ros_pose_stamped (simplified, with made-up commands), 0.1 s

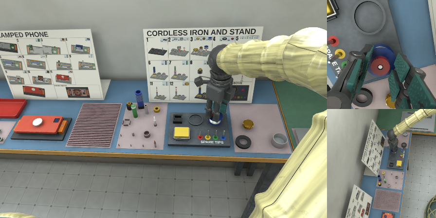R 758 -42 73, 0 0 -100, 99 -16 0, 37. Camera 181 -227 755, 54 39 -74, 52 -85 -7
pose: {position: {x: 0.7577, y: -0.0422, z: 0.0729}, orientation: {x: -0.761, y: -0.649, z: -0.001, w: 0.002}}
gripper: {position: 0.0369}

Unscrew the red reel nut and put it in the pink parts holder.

pose: {position: {x: 0.7582, y: -0.0417, z: 0.0729}, orientation: {x: -0.758, y: -0.652, z: -0.001, w: 0.002}}
gripper: {position: 0.0000}
